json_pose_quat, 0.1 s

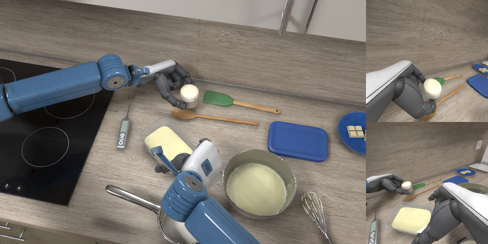R 597 350 104, -6 63 -77, 100 5 -3, 94, tips 21 -12 176, 21 145 177, 8 61 105, -14 57 94, -30 56 85. L 740 547 68, 37 -59 -72, -84 -54 1, 34, tips 21 -29 177, 21 -105 178, 9 -64 89, -15 -61 79, -31 -59 72. Camera 309 -103 1056, 30 48 -82, 84 -54 0
{"right": {"position": [0.597, 0.350, 0.104], "rotation": [0.254, -0.654, -0.678, -0.220], "gripper": 0.094, "thumb": [0.021, -0.012, 0.176], "index": [0.021, 0.145, 0.177], "middle": [0.008, 0.061, 0.105], "ring": [-0.014, 0.057, 0.094], "little": [-0.030, 0.056, 0.085]}, "left": {"position": [0.740, 0.547, 0.068], "rotation": [0.186, 0.815, -0.440, 0.329], "gripper": 0.034, "thumb": [0.021, -0.029, 0.177], "index": [0.021, -0.105, 0.178], "middle": [0.009, -0.064, 0.089], "ring": [-0.015, -0.061, 0.079], "little": [-0.031, -0.059, 0.072]}}

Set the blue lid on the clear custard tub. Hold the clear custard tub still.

{"right": {"thumb": [0.021, -0.011, 0.177], "index": [0.021, 0.144, 0.177]}, "left": {"position": [0.733, 0.570, 0.066], "rotation": [0.161, 0.847, -0.379, 0.337], "gripper": 0.019, "thumb": [0.024, -0.060, 0.169], "index": [0.024, -0.075, 0.171], "little": [-0.030, -0.059, 0.072]}}
